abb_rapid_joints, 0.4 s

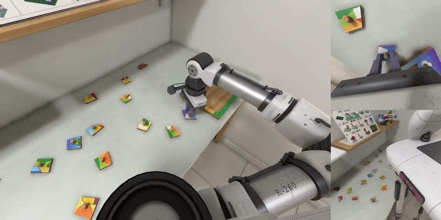R joints 88 96 -85 122 98 -90 -65, 604 -184 28, 0 0 -100, 99 16 0, 23. Torso joints 481. Base. Camera 245 -14 507, 62 -11 -77, -18 -98 0
MoveAbsJ [88.4,96.0,-85.4,122.0,97.5,-90.4,-65.3], vmax, fine, tool0;
g_MoveTo 22.7;
Set_torso [481.3];
Set_base [0.0,0.0,0.0];

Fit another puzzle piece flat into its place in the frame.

MoveAbsJ [88.4,95.7,-85.9,122.1,97.0,-90.1,-65.3], vmax, fine, tool0;
g_MoveTo 0.0;
Set_base [-0.2,-0.1,0.0];
